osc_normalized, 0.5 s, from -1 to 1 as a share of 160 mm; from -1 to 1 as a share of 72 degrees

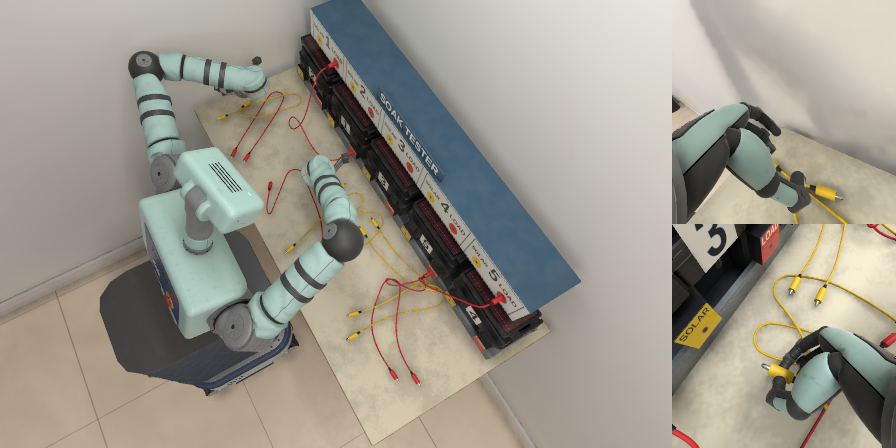R 540 67 48, 37 53 -76, 0 -82 -58, 2, tips 15 28 90, 16 47 92, 5 38 52. L 395 517 95, 22 38 -90, 87 -49 0, 34, tips 13 -8 92, 13 -71 93, 6 -37 62. Base. Camera 207 -456 1265, 20 32 -93, 87 -49 2

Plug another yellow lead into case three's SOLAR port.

[0.237, 0.001, 0.005, 0.001, 0.028, -0.045, 1.00, 0.004, 0.007, -0.005, -0.001, -0.006, -0.010, 0.000, -0.005, 0.006, 0.000, 0.000, 0.000, 0.000, 0.000, 0.000, 0.15, 0.000, 0.000, 0.000, 0.000, 0.000, 0.000, 0.000, 0.000, 0.000, 0.000, 0.000, 0.000]
